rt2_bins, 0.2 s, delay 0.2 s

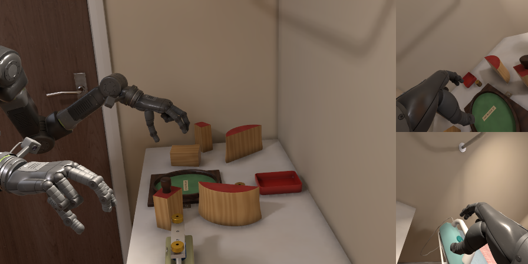R 483 -122 281, 64 0 -77, 77 0 64, 70, tips 15 4 125, 23 89 126, 6 89 125, -10 40 66, -22 39 59. L 367 483 190, 36 7 -93, -93 -8 -36, 83, tips 15 3 124, 24 -95 126, 6 -96 125, -10 -40 66, -21 -39 59. Base. Camera 877 -663 653, -32 88 -35, 94 33 -6

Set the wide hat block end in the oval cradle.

0 128 128 128 128 128 128 68 128 128 128 128 128 128 128 128 128 128 128 128 128 128 128 120 152 123 154 126 92 36 128 128 128 128 128 128 128 129 128 128 128 128 128 128 128 128 128 128
